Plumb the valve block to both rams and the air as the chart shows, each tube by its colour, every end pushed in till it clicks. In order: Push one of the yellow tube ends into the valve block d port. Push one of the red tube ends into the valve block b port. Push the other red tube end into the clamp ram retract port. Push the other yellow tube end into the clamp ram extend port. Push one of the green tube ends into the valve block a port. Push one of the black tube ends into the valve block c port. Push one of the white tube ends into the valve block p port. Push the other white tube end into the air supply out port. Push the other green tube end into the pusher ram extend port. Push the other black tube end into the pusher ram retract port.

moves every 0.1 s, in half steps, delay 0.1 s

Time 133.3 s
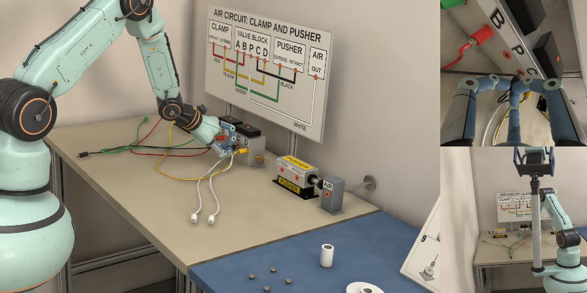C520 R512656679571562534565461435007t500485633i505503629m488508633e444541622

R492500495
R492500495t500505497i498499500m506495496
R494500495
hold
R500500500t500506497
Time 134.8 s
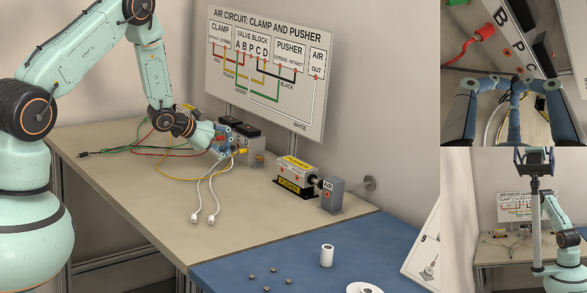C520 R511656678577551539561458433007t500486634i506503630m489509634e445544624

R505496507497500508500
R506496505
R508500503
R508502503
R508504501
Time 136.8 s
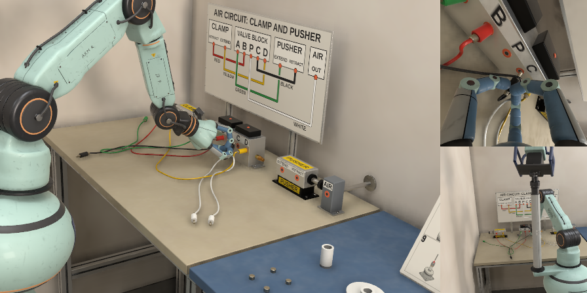C520 R512657678575554538562459433003t500486634i502501627m492510633e445543623

R496496500497514508500
R492494499494528515500
R488494501494532519500
R488496503494530519500t500508495i500500501m506492494
R492496503495518514500t500509495i499499501m507491494
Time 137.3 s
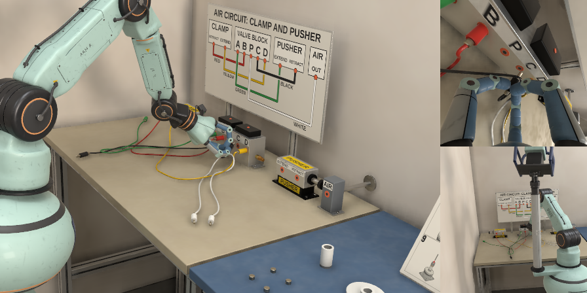C520 R511656678575561524555462425003t500486634i502501627m492510633e441542625

Rt500509494m507491493
Rt500508495i500500501m506491494
Ri501500502m505492495
hold
R500498500497494506500
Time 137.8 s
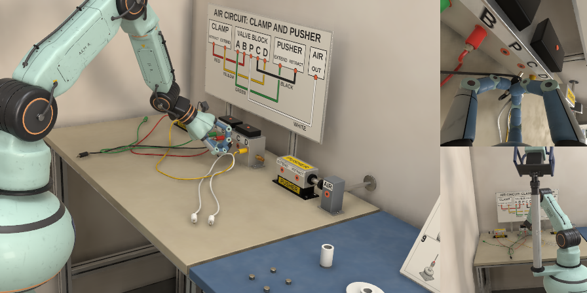C520 R509656678573566517551463422003t500486634i501501627m492510633e440541625

R500494502495488512500
R500494502494486515500
R502494502495488514500
R502496502497492510500
hold
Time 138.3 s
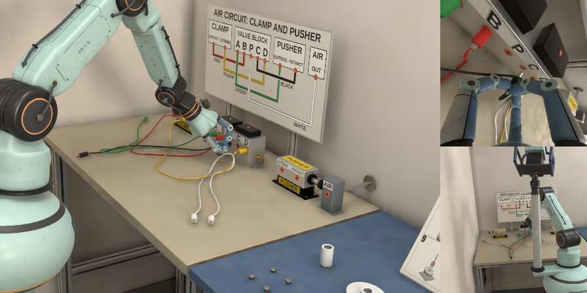C520 R509655678565573520561465429003t500486634i501501627m492510633e441538622

hold
hold
hold
R500496500500490498500
R498494500502482496500
R498496500502486496500
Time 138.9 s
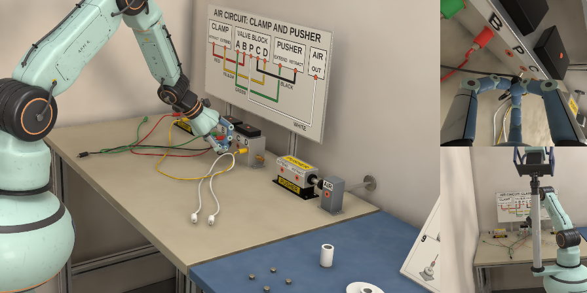C520 R509655679563574522564466431003t500486634i501501627m492510633e441537621

hold
hold
hold
R489496493498500502500
R476494483496498504500
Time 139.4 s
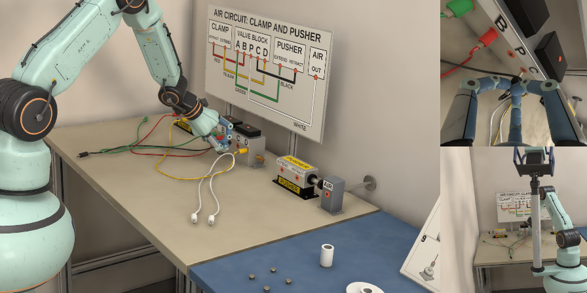C520 R509654679563573527568466435003t500486634i501501627m492510633e441537620

R464490476493490505500
R460488476491482507500
R460488476489476509500
R466488478487470509500t500508495i500500501m506491494
R472488481487466511500i499500501
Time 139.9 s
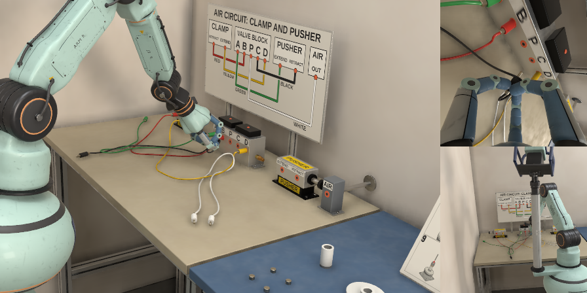C520 R500651673555578529577465446003t500486634i501501627m492510633e438530614

R474490483487466511500t500509494i498499500m507490493
R475492485489466509500
R477492486491466507500t500510494
R478492484493464507500
R480492484493464507500
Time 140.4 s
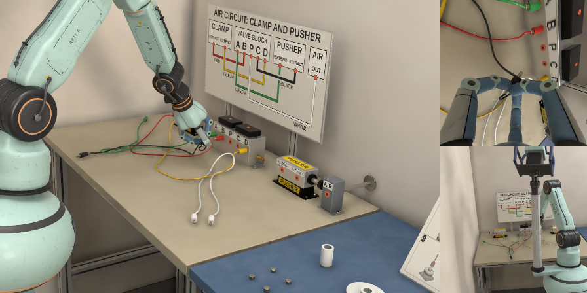C520 R492649669539585535592467477001t500487634i500500627m493511633e436524607

R478494484495464508500
R477492486497464506500
R475492485499464506500
R476492483499464506500i500500501
R470494481500464504500t500508495i501500502m505490495
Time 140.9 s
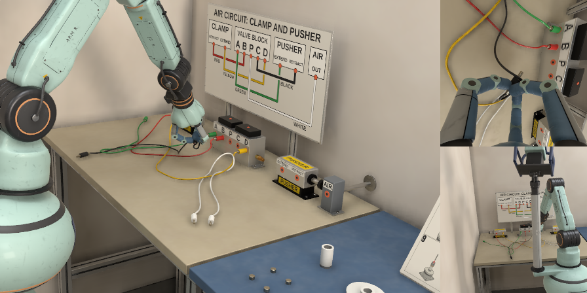C520 R486646665521588542596473510001t500487635i500500627m493511633e436520601

R464494478502466504500m506490494
R462494478499476506500m505490495
R464498476497488506500m505490494
R477500486
hold
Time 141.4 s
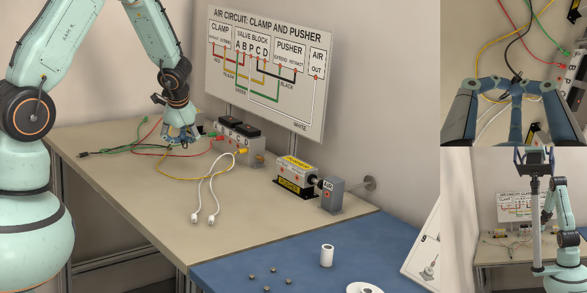C520 R476645659506589545591477533001t500487635i500500627m493511634e434518597

hold
hold
hold
R494500495500484500500
R489500491500468500500
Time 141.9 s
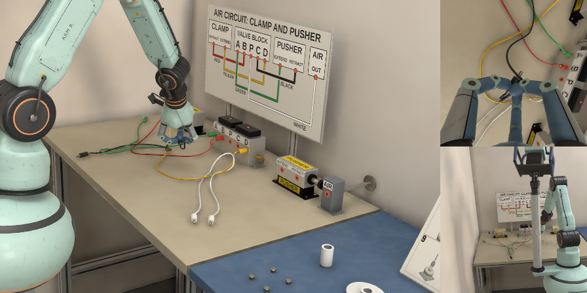C520 R475645659506589545591477534001t500487635i500500627m493511634e434517596

R489500489500462500500
R489502489500462500500
R489502489500464502500
R489500489500464502500
R489502489500462500500
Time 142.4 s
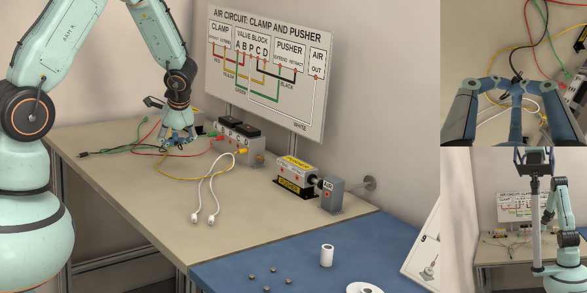C520 R472645656491589545576477561001t500487635i500500627m493511634e437518595

R489502491500462500500
R491502491500464500500
R491502489500462500500
R491502489500462500500
R491502491500462500500
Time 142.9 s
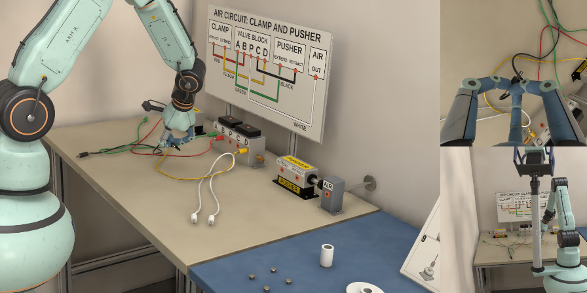C520 R469645653476589539550477584001t500487635i500500627m493511634e440521596

R491502491500462500500
R491504491500464502500
R491504491500462502500
R491502491500462500500
R491502491500462500500
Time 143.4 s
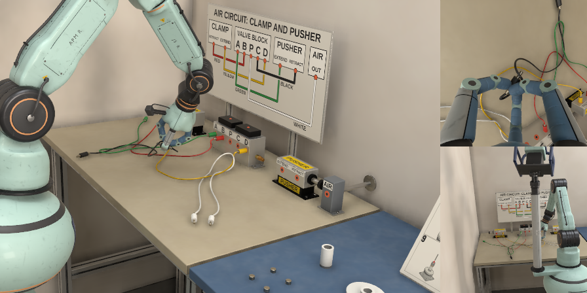C520 R466646650463589529518477596001t500487635i500500627m493511634e443524598

R491504493500464502500
R493504493500464502500
R493504491500462502500
R493504491500462502500
R493504493500464500500
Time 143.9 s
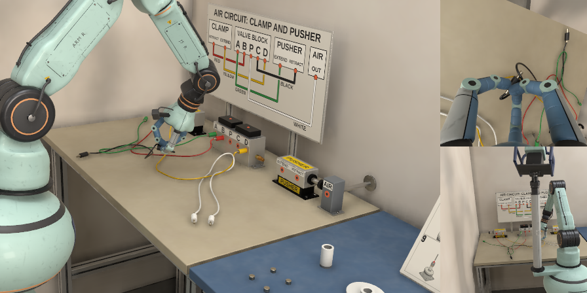C520 R463647647455588514484476596001t500487635i500500627m493511634e445527602

R493504493500464500500
R493504491500464502500
R493504491498462502500
R495504493498462500500
R493506493500464502500
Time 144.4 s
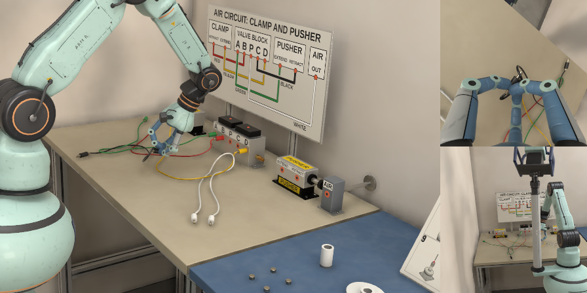C520 R461648645452587498452476584001t500487635i500500627m493511634e446530606

R493506491500462502500
R495506491500462502500
R495506493498464502500
R493506493498462502500
R495506491500462500500
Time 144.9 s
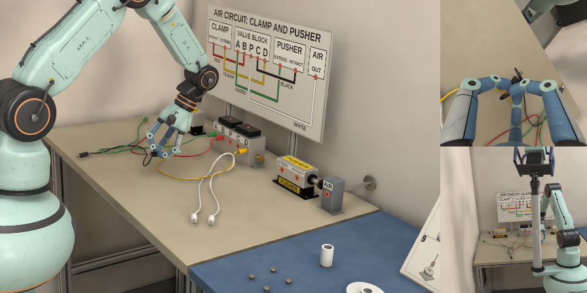C520 R460649642454586481427475563001t500487635i500500627m493511634e446532610

R495506491500464500500
R495506491498462502500
R495506493498462502500
R495506493498462502500
R495506491498462500500
